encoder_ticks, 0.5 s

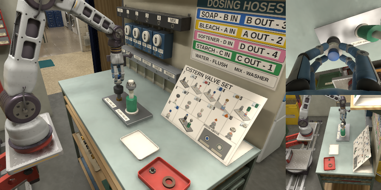R joints -11 17 108 0 55 115, 776 95 169, 0 0 -100, -24 -97 0, 24, tips 21 -19 144, 18 22 146, -18 25 147, -18 -23 146. Torso joints 386. Camera 350 -830 621, 47 73 -49, 84 -54 0
1922,2240,3272,2048,2679,3358,24,21,-19,144,18,22,146,-18,25,147,-18,-23,146,386

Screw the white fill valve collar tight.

1921,2241,3274,2046,2677,3363,48,19,-31,146,18,32,146,-18,32,146,-18,-33,146,386
